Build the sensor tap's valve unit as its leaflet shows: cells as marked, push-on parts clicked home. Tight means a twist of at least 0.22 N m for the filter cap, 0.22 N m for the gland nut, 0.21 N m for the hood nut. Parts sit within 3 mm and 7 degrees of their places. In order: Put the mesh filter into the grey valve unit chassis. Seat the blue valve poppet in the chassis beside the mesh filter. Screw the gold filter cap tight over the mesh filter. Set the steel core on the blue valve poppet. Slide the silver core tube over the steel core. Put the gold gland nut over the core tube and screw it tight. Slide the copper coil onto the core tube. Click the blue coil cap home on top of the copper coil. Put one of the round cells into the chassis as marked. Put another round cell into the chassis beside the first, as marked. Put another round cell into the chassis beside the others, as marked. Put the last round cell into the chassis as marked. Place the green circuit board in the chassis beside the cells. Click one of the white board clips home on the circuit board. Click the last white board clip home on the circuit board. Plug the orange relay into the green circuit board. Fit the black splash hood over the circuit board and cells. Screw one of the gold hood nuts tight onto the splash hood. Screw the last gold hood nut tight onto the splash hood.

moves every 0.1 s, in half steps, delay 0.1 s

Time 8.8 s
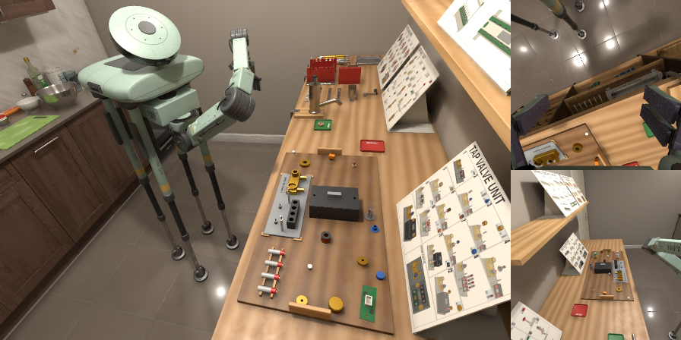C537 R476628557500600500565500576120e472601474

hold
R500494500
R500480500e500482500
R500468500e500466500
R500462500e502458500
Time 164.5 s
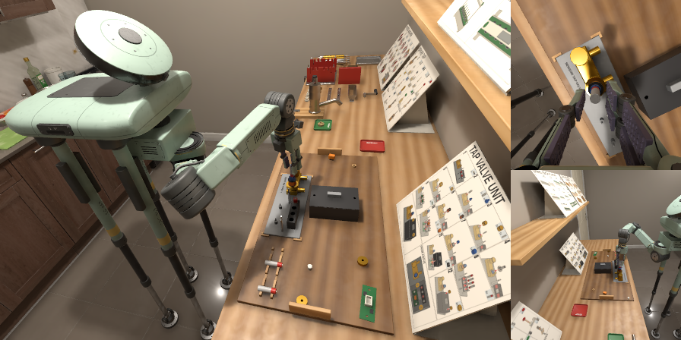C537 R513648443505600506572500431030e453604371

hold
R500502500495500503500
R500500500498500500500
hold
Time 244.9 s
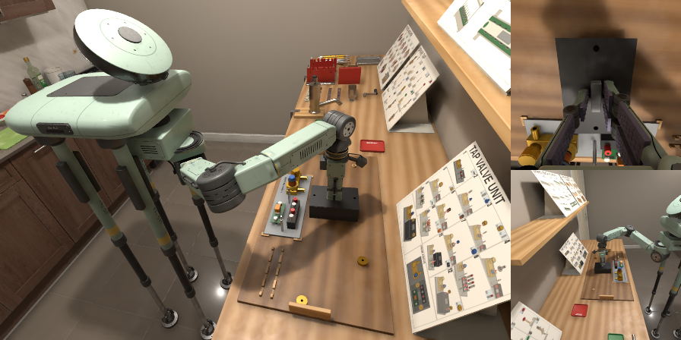C537 R544662419500600500476500403014e466608374

hold
hold
hold
hold
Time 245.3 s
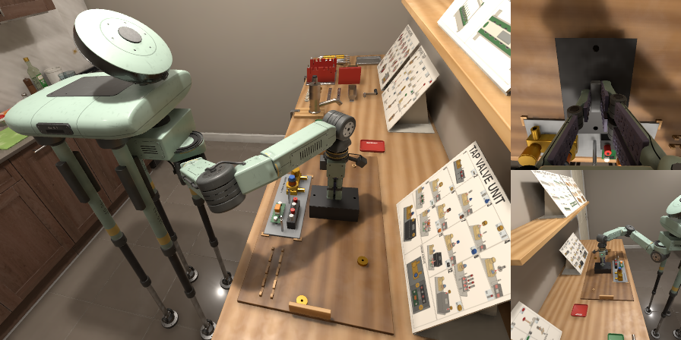C537 R544662419500600500476500403013e466608374

hold
R500476498500498500500
R493448497500492500500
R472424496500470500500
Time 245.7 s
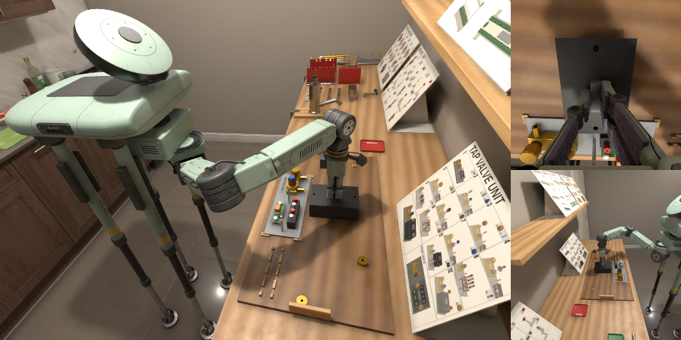C537 R544657418500600500478500402013e465606374

R450416495500446500500
R435422492500430500500
R426434490500420502500
R424462488500418502500
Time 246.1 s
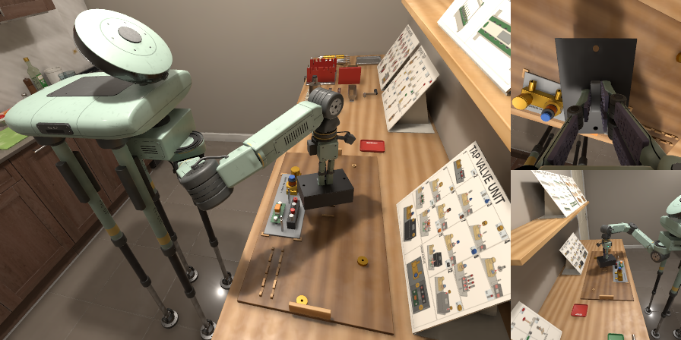C537 R531641417501600500525500403013e456604371

R426484490500418502500
R426496488498418502500e449522474
R426498490498420502500e442510480
R426500490500420502500e433500484
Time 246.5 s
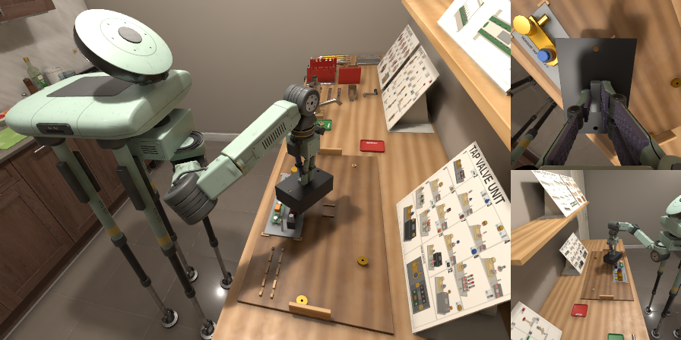C537 R516638414501600500574499433013e446608366

R430500491500424502500e433500486
R447508491500442502500e443496492
R464516496500462502500e464504494
R484514500500482502500
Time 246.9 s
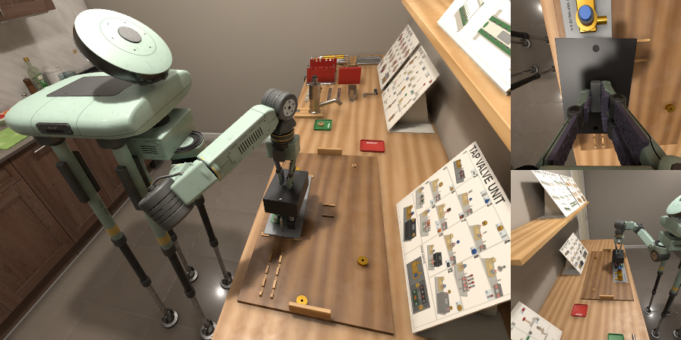C537 R504640413500600500595500470013e434608364

hold
hold
R500498500
R500500500
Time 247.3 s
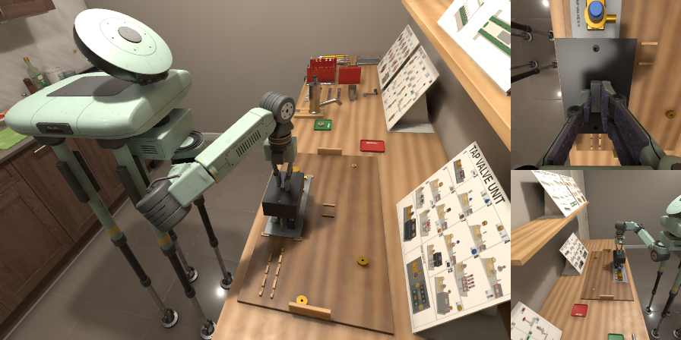C537 R504641413500600500596500472013e434609364

R500512500
R500528500
R500544500
R500554500
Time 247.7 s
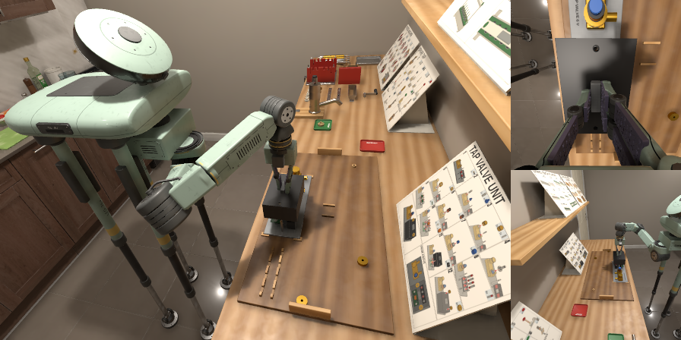C537 R504646413500600500596500472013e434612363

R500552500
R500542500
R500522500
hold
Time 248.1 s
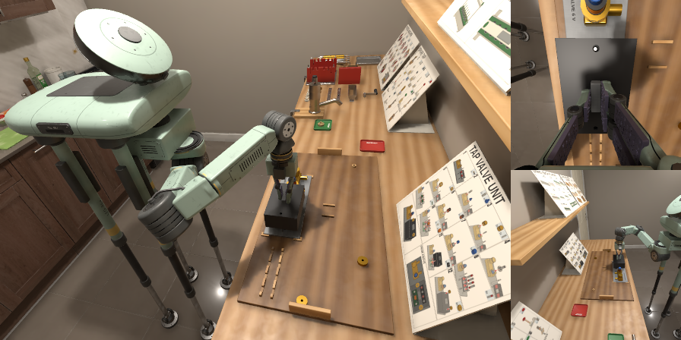C537 R504655413500600500596500472013e433616361

hold
hold
R500500500
R500504500
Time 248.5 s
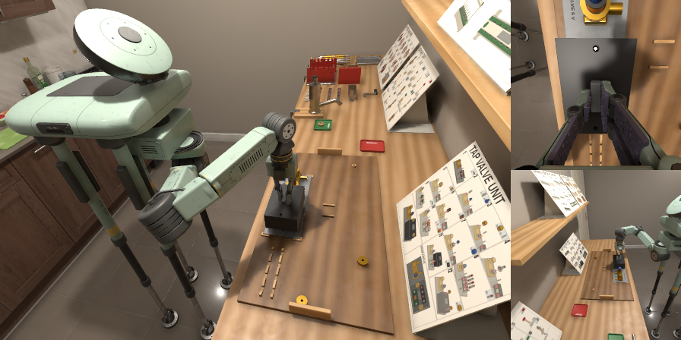C537 R504655413500600500596500472013e433616361

R500508500
R500510500
R500510500
R500508500500498500500
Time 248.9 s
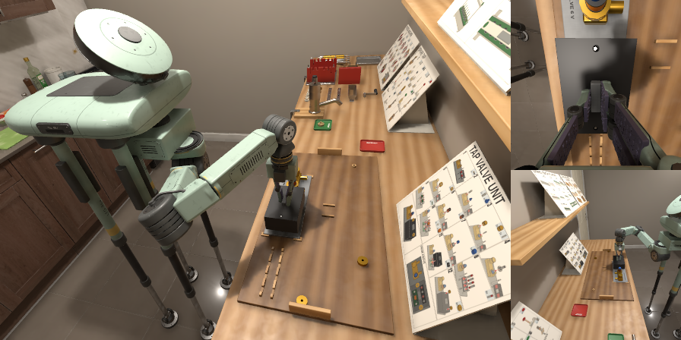C537 R504657413500600500596500472013e433617361

R500508500
R500508500
R500510500
R498510500
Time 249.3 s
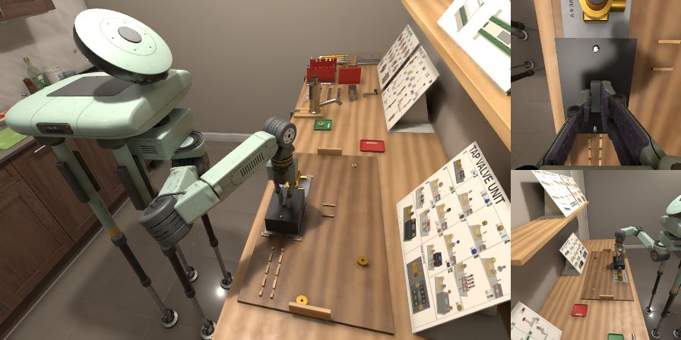C537 R504659413500600500596500473013e433618360

R498506500
R500500500
hold
hold
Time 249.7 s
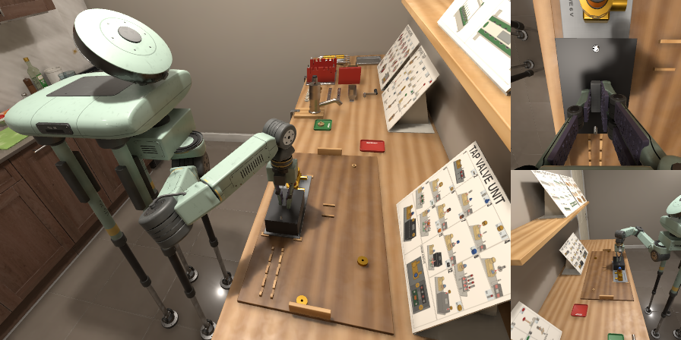C537 R504660413500600500596500473013e433618360

hold
hold
hold
R500500500500500500510
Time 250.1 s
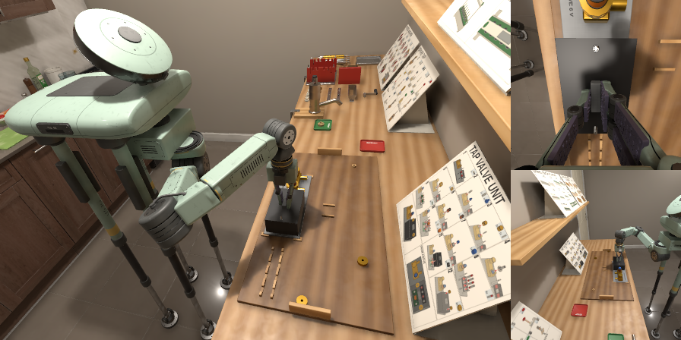C537 R504660413500600500596500473013e433618360

hold
hold
hold
hold
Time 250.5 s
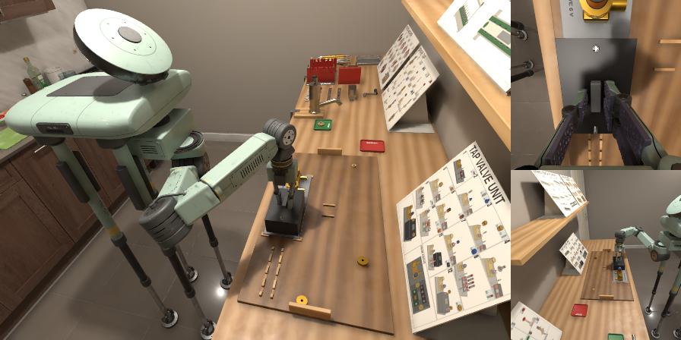C537 R504660413500600500596500473023e433618360

R500486500e495482505
R500466500500500500520e487454513
R512456487500494500500e493454514
R532458468500480500500e512480508
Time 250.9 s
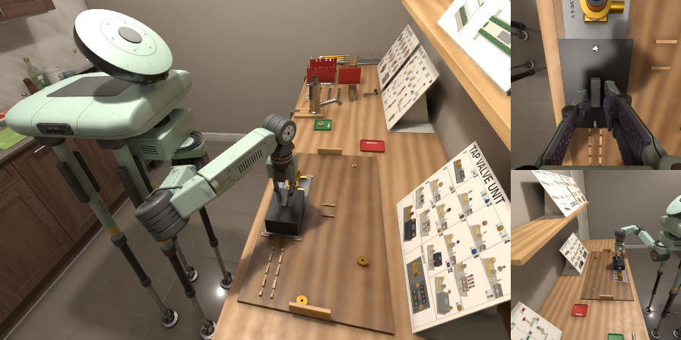C537 R504654412500600500597500474028e431612362

R557474444500464500500
R574496427500452500500e537510500
R586512416500446500500e542504503
R589516411498444500500e550512503
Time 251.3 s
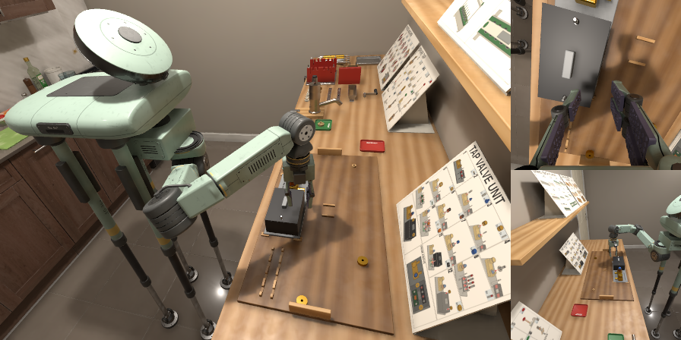C537 R519651398500600501600500506043e439613363

R589520411498444498500e555514506
R589520413500444498500e554502513
R589524413500444498500e558508514
R586534414497446497500
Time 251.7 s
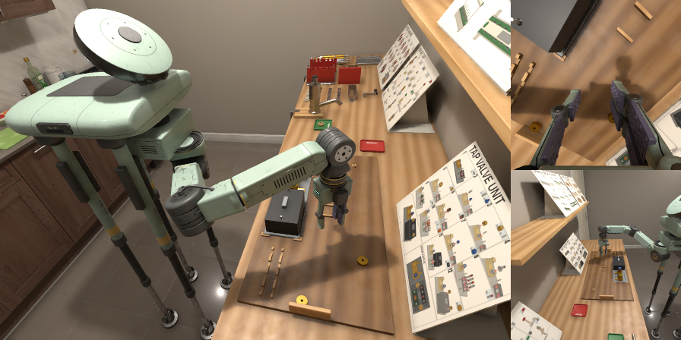C537 R537655380499600502590500544043e451615365

R577552422497450497500
R564566437498460498500
R544564458498472498500
R525552476497484497500
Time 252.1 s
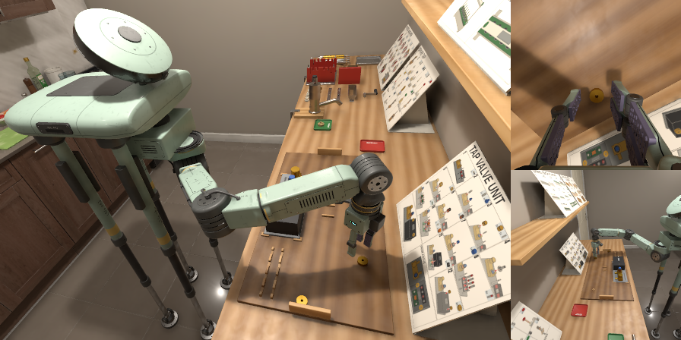C537 R551667366499600502573500569043e463623367

R512530489497492497500
R503514495498498498500
hold
hold
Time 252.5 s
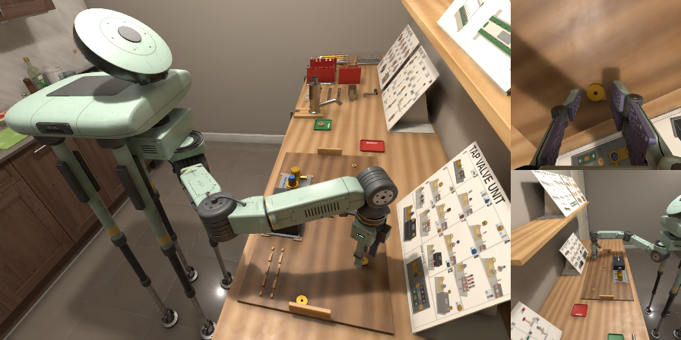C537 R552671365500600500570500571043e463625367

R500500500
R500514500
R500526500500500500477
R500522500
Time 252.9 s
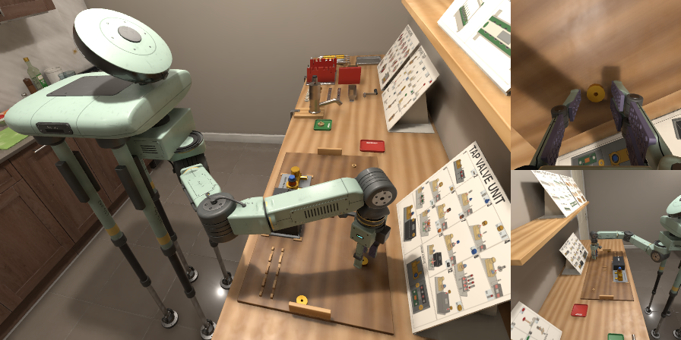C537 R552674365500600500570500571043e463626366

hold
hold
hold
hold
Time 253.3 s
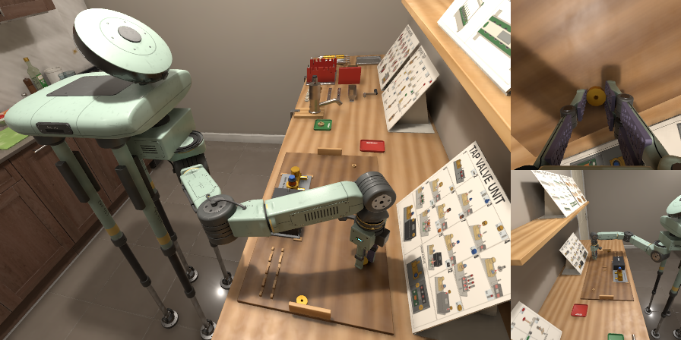C537 R552675365500600500570500571026e463627366

hold
hold
hold
hold
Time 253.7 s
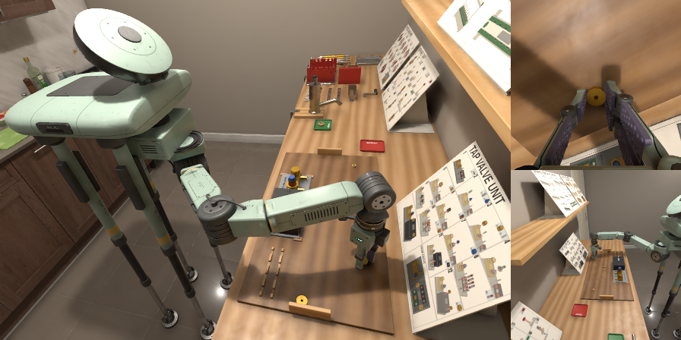C537 R552675365500600500570500571026e463627366

R495480507500496500500
R487458517500490500500
R475432534500480500500
R464420553500472500500
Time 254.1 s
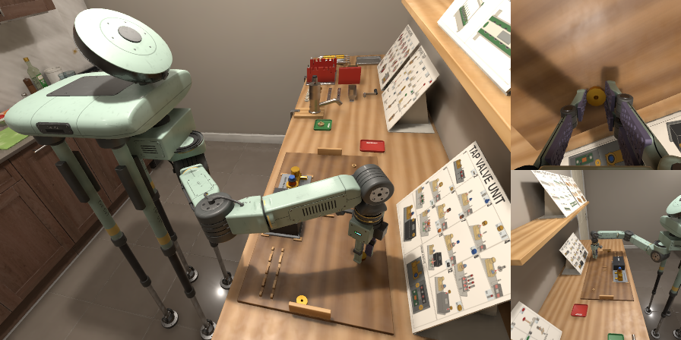C537 R549667368500600500565500576026e460623366

R452426572500462500500
R439442587500452502500
R431464597500446502500e458476493
R427482604500442502500e454468496
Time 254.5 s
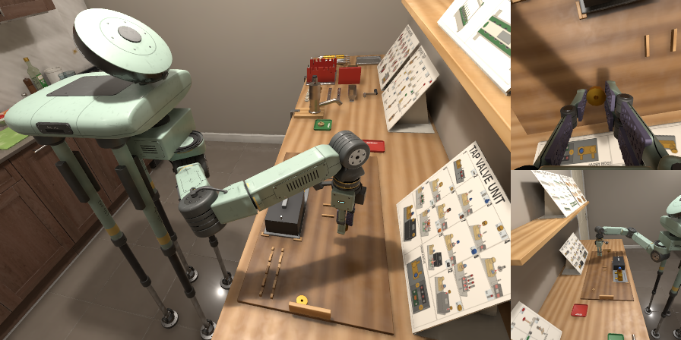C537 R538655386501600499537501593026e452616365

R425492606503442503500e460476496
R423494609503440503500
R424496611502440502500
R425494608502442502500
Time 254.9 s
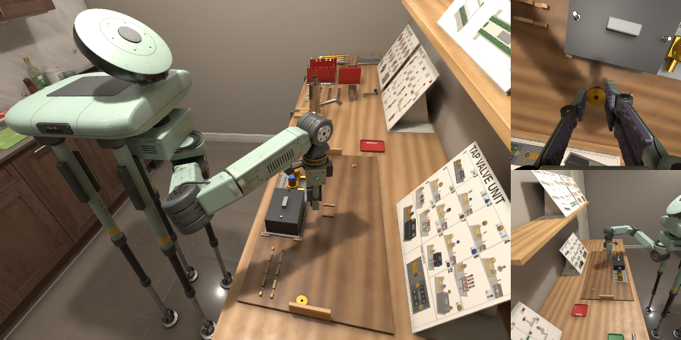C537 R522653408501600499495501600026e446613364

R432494599503446503500
R438496589501450504500
R458506560500466502500
R474514539502480502500
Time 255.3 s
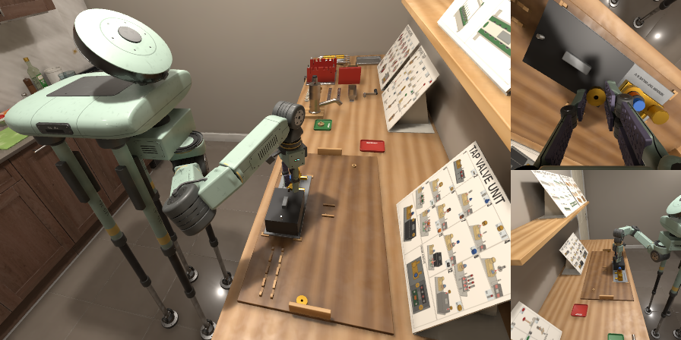C537 R509653426501600499462501593026e448614364

R489512517502492502500
hold
hold
R500500500
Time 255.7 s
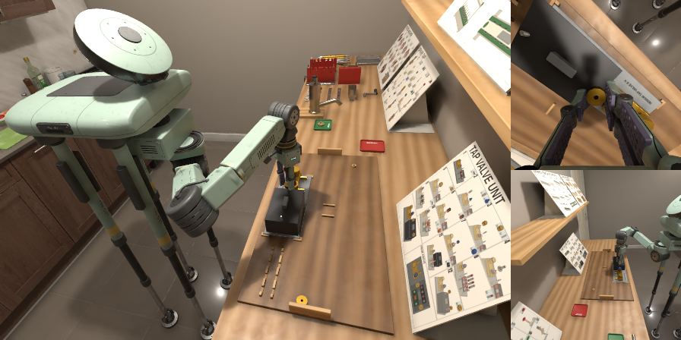C537 R508654428500600500459500591026e449615364

hold
R500504500
R500508500e496498499
R500512500
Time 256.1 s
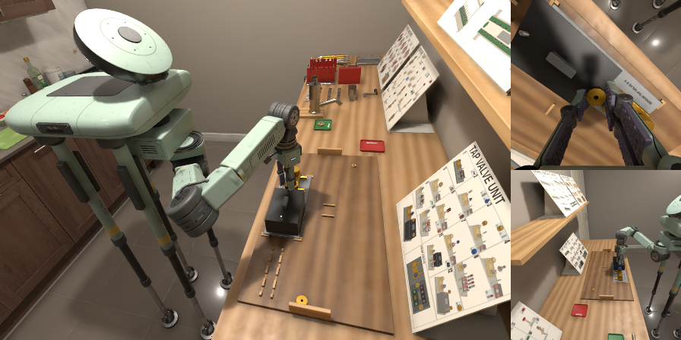C537 R508655428500600500459500591026e448615364

R500510500
R500510500
R500510500
R500512500
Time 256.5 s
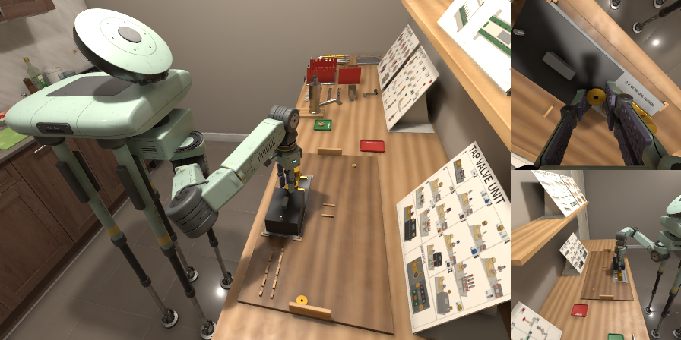C537 R508658428500600500459500591026e448616364

R500510500
R500500500
hold
hold
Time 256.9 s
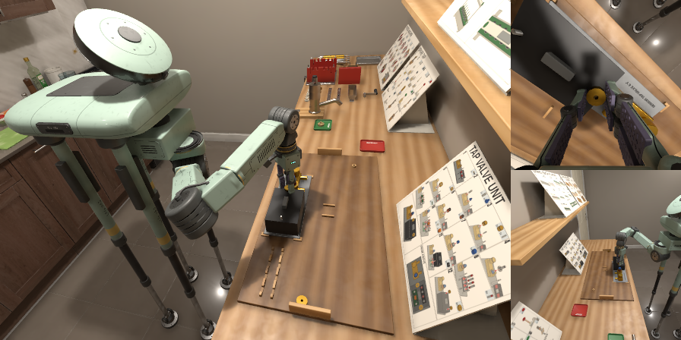C537 R508658428500600500459500591026e448616364

hold
hold
hold
R500500500500548500500
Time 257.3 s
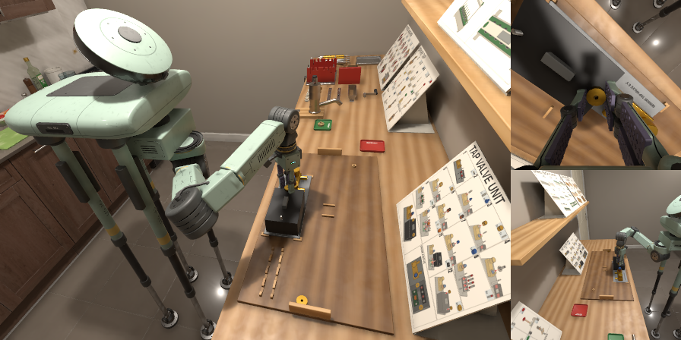C537 R508658428500600500459500591026e448616364

R500500500500598500500
R500500500500620500500e467436515
R500500500500624500500e478458511
R500500500500624500500e491484504
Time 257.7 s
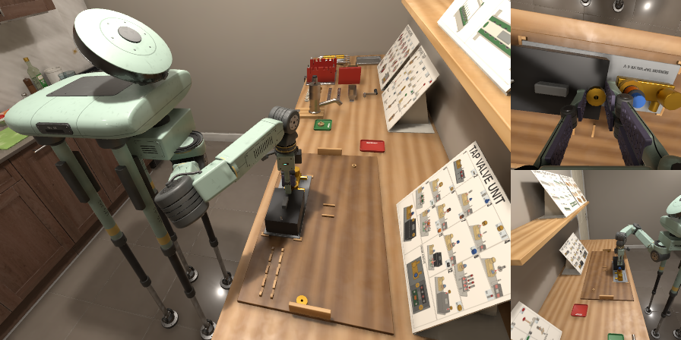C537 R508658428500600500535500594026e443607366

R500500500500624500500e496494501
R500500500500622500500e500500500
R500500500500622500500e505512497
R500500500500622500500e503510497
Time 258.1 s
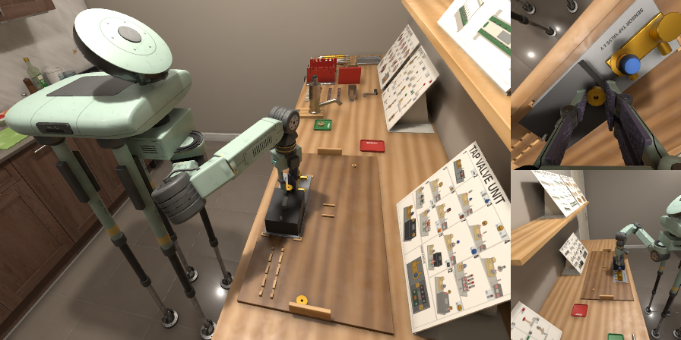C537 R508658428500600500595500531026e443607366

R500500500500622500500e498498500
R500500500500622500500e500498500
R500500500500622500500e502502500
R500500498500624500500e498496502
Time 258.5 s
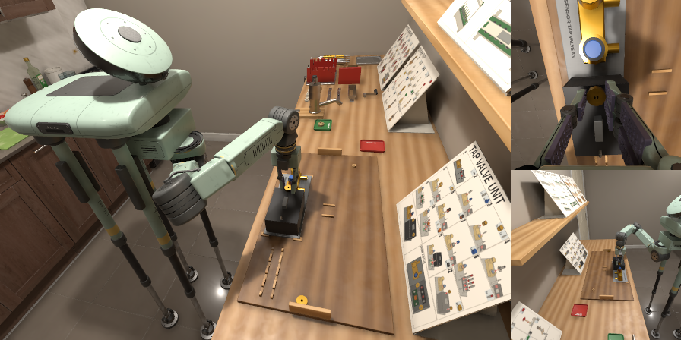C537 R508658428500600500584500445026e443607366

R500500498500622500500e498496502
R500500498500622500500e502504500
R500500498500624500500e500502500
R500500500500622500500e498494502
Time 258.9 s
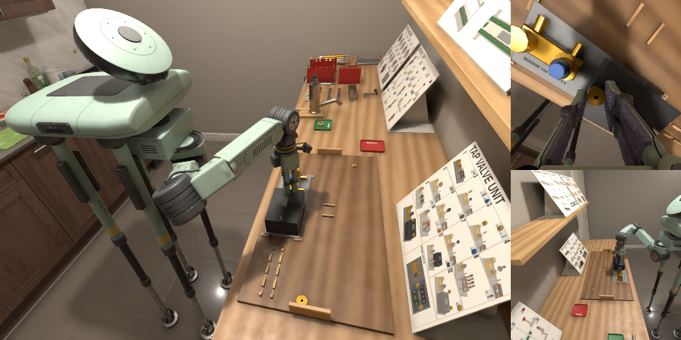C537 R508658428500600500511500401026e443607366

R500500500500624500500e502502500
R500500498500622500500e502502500
R500500498500624502500e498494502
R500500498500624500500e498496502
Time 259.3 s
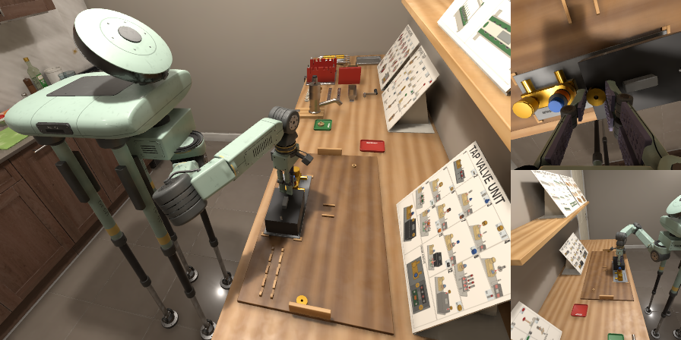C537 R508658428500600500429500430026e443606366

R500500500500622500500e502504500
R500500500500624500500e497492503
R500500500500616500500e498496500
R500500500500572500500e503506497
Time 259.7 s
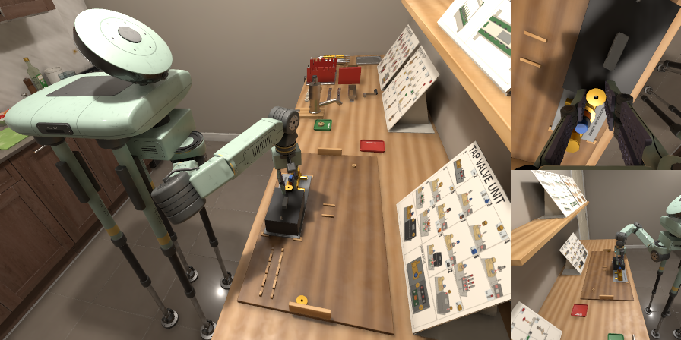C537 R508658428500600500400500509026e443606366

R500500500500530500500
hold
hold
R500500500500500500510
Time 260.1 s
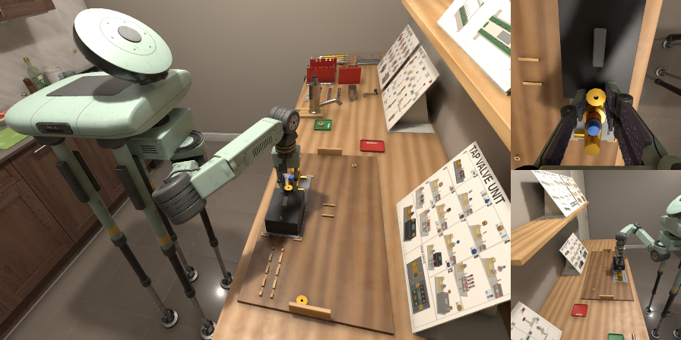C537 R508658428500600500402500522026e443606366

R500500500500500500507
hold
hold
R500500500500492500500
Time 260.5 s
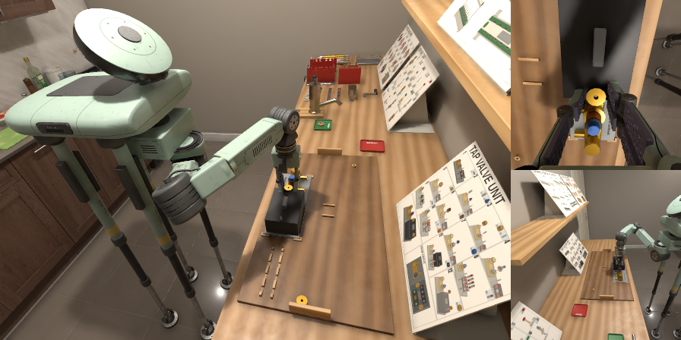C537 R508658428500600500402500522033e443606366

R500500500500454500500
R500500500500412500500
R500500500500390500500e530562485
R500502500500386500500e517536492
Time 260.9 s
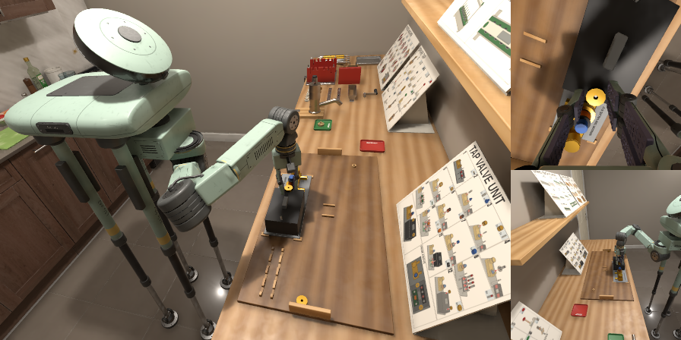C537 R508658428500600500405500470033e447614364

R500502500500386500500e508514498
R498500500500386500500e502500502
R500500502500386500500e500496502
R500500500500386500500e505502503
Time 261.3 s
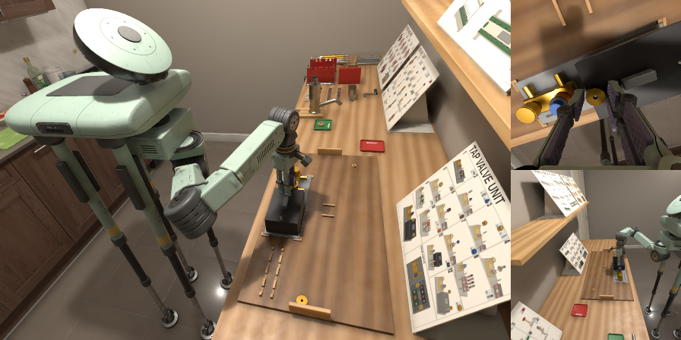C537 R508658428500600500457500409033e447616364

R500500500500386500500e500500500
R500500500500386500500e496492501
R500500500500388500500e498496500
R500500500500388500500e498496500
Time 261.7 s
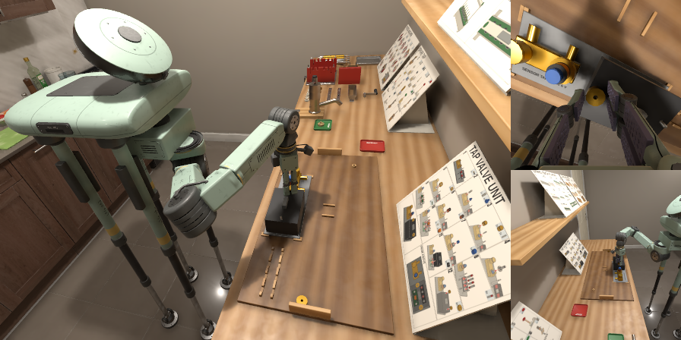C537 R508658428500600500538500407033e447615364

R500500500500388500500e502504500
R500500500500386500500e500500500
R500500500500384500500e498498500
R500500500500386500500e502504500
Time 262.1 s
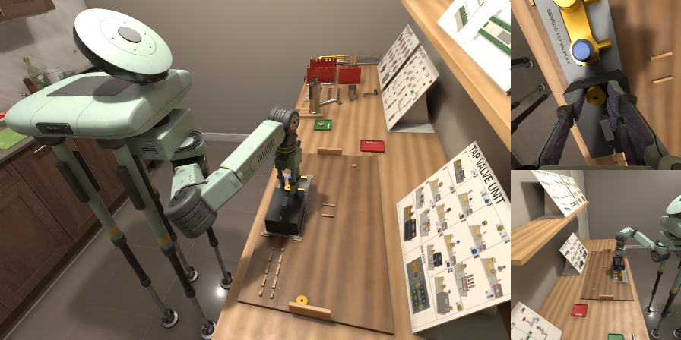C537 R508658428500600500593500464033e447615364

R500500500500386500500e500500500
R500500500500386500500e502504500
R500500500500388500500e500502498
R500500500500384500500e500500500
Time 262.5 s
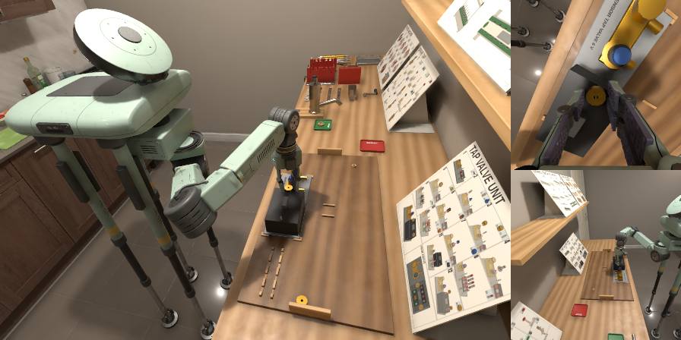C537 R508658428500600500590500544033e448616364

R500500500500386500500e502502500
R500500500500386500500e500500500
R500500500500386500500e502504500
R500500500500388500500e500500500
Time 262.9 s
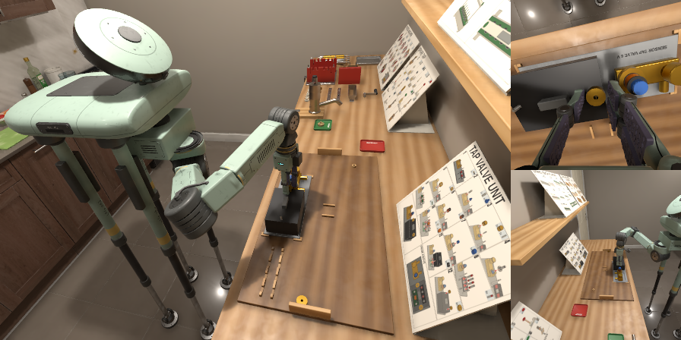C537 R508658428500600500528500596033e448616364

R500500500500386500500e500500500
R500500500500394500488e502500502
R500500500500434500500
hold
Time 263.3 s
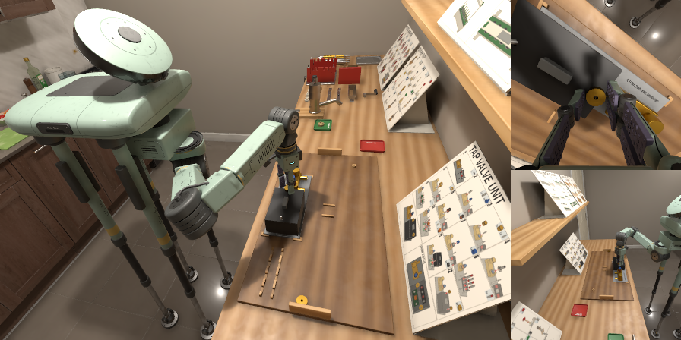C537 R508658428500600500460500592027e448617363

R500500500500496500500
hold
R500500500500500500494
R500500500500508500500
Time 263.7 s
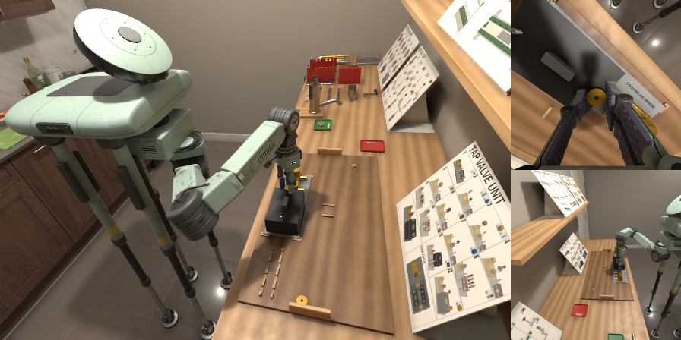C537 R508658428500600500458500591026e448617363

R500500500500550500500
R500500500500596500500e474446512
R500500500500618500500
R500500500500622500500e482460512
